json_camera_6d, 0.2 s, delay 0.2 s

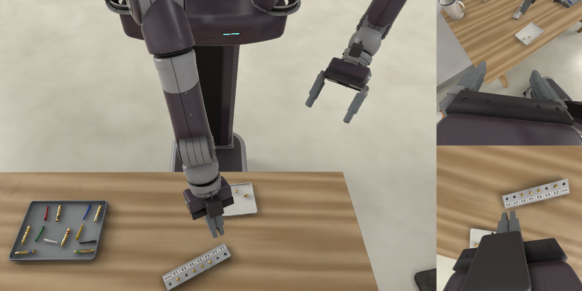R -5 193 677, 17 85 50, -91 33 -24, 6. L 281 -91 745, -44 89 15, -73 -45 52, 94. Camera 720, 1 -59 -81
{"right": {"position": [-0.005, 0.193, 0.677], "rotation": [0.369, 0.418, -0.830, -0.913, 0.328, -0.241], "gripper": 0.006}, "left": {"position": [0.281, -0.091, 0.745], "rotation": [-0.530, -0.123, -0.839, -0.726, -0.446, 0.524], "gripper": 0.094}}

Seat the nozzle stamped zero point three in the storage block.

{"right": {"position": [0.000, 0.229, 0.654], "rotation": [0.368, 0.414, -0.833, -0.915, 0.320, -0.245], "gripper": 0.000}, "left": {"position": [0.280, -0.092, 0.745], "rotation": [-0.531, -0.124, -0.838, -0.725, -0.445, 0.525], "gripper": 0.094}}
